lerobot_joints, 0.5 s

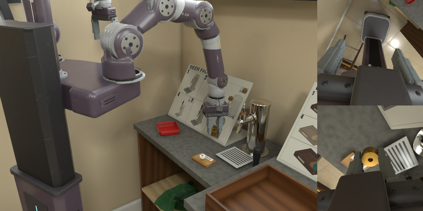R joints 24 54 37 72 -1 17 -64, 423 -349 97, -1 0 -100, 67 -75 -1, 32. L joints -15 -2 4 127 0 50 15, 321 121 461, 0 0 -100, 0 -100 0, 94. Torso joints 891. Base. Camera -603 -763 674, 76 51 -39, 55 -83 -2
{"right_j1.pos": 23.6, "right_j2.pos": 53.7, "right_j3.pos": 37.3, "right_j4.pos": 72.2, "right_j5.pos": -1.1, "right_j6.pos": 17.4, "right_j7.pos": -64.2, "right_grip.pos": 34, "left_j1.pos": -14.6, "left_j2.pos": -2.0, "left_j3.pos": 4.3, "left_j4.pos": 127.1, "left_j5.pos": -0.1, "left_j6.pos": 50.4, "left_j7.pos": 14.6, "left_grip.pos": 100, "t1.pos": 890.6, "forward.pos": 0.0, "left.pos": 0.0, "turn_left.pos": 0.0}

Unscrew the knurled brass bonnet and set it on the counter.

{"right_j1.pos": 23.7, "right_j2.pos": 67.2, "right_j3.pos": 35.8, "right_j4.pos": 62.3, "right_j5.pos": -0.9, "right_j6.pos": 15.0, "right_j7.pos": -58.9, "right_grip.pos": 0, "left_j1.pos": -14.6, "left_j2.pos": -2.0, "left_j3.pos": 4.3, "left_j4.pos": 127.1, "left_j5.pos": -0.1, "left_j6.pos": 50.4, "left_j7.pos": 14.6, "left_grip.pos": 100, "t1.pos": 890.7, "forward.pos": 0.0, "left.pos": 0.1, "turn_left.pos": 0.0}
